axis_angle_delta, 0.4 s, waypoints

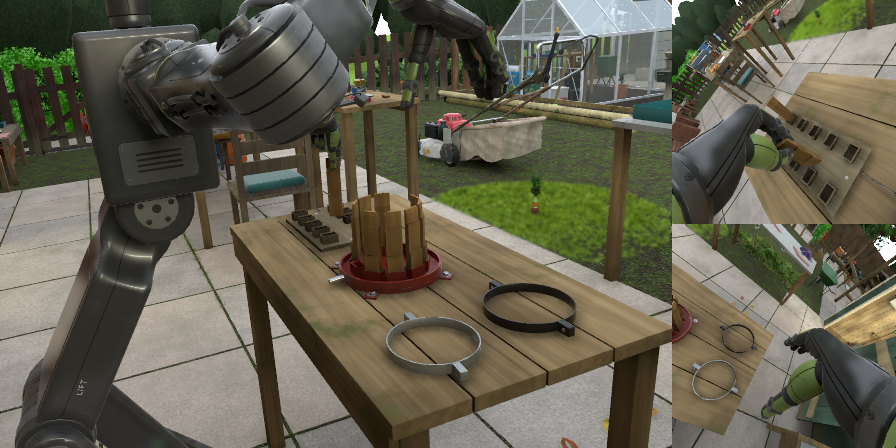R 378 -331 1186, 0 0 -100, 100 0 0, 96, tips 15 -12 123, 21 106 124, 4 106 125, -13 107 122, -28 104 102. L 468 325 956, 3 4 -100, -48 -88 -5, 3, tips 15 -37 124, 23 -55 126, 6 -56 125, -10 -42 56, -22 -41 51. Base. Camera -54 -1004 1286, 34 88 -32, 92 -38 -8

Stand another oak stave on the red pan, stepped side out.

right position: 0.0 0.0 0.0; rotation: -0.37 -0.92 0.12 0.1
left position: -3.8 -7.1 -0.1; rotation: -0.01 0.01 -1.00 17.0; gripper: 0.0; thumb: 0.2 -1.3 -0.5; index: -0.1 0.7 -0.3; middle: 0.0 0.6 -0.3; ring: 0.0 -0.2 -0.1; little: 0.0 0.0 0.0
base: -0.1 0.1 0.0
